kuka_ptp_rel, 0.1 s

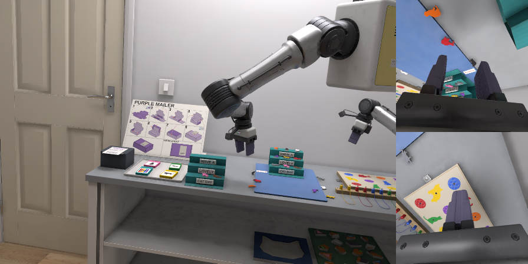R joints -18 15 14 129 28 -100 -30, 307 -327 936, 23 15 -96, 53 -85 -1, 0. L joints 25 53 -58 113 55 -71 -30, 377 244 901, 3 -21 -98, 99 17 -1, 46. Torso joints 577. Base. Camera -807 1117 1250, 86 -47 -19, -46 -88 7

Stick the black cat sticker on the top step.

R: GRIP(0.9)
L: PTP_REL {A1 2.79, A2 -3.29, A3 -1.22, A4 -4.05, A5 2.09, A6 -0.73, A7 -7.38}
